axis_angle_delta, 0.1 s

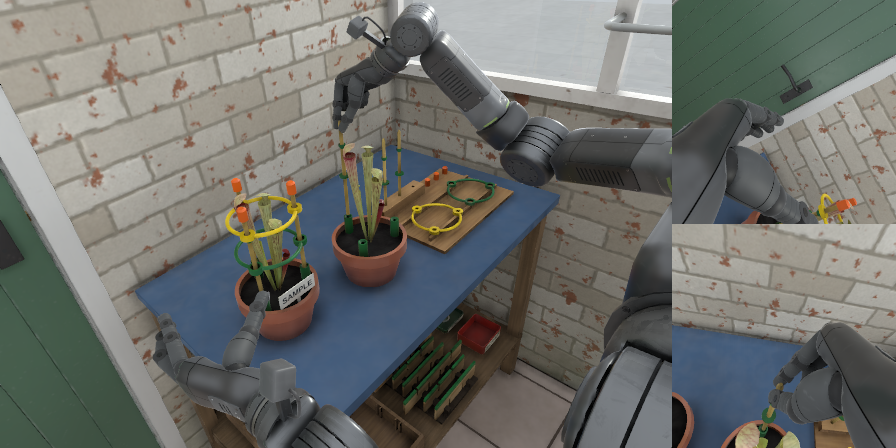R 656 -129 345, 11 41 -90, 97 -24 1, 0, tips 15 36 125, 16 54 126, 6 45 65, -10 42 58, -22 41 52. L 448 306 304, 81 -57 8, -58 -81 10, 96, tips 15 12 123, 21 -106 124, 4 -106 125, -13 -107 122, -28 -104 102. Base. Camera 53 452 679, 61 -55 -56, -71 -70 -9

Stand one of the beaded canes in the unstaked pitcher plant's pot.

right position: 0.0 0.1 -1.3; rotation: 0.65 -0.76 -0.03 0.2; gripper: 0.0; thumb: 0.2 0.9 -0.3; index: 0.2 -1.0 -0.3; middle: 0.0 0.0 0.0; ring: -0.1 0.1 -0.1; little: 0.0 0.0 0.0
left position: 0.0 0.0 0.0; rotation: 0.42 -0.91 0.02 0.1
base: 0.0 0.0 0.0
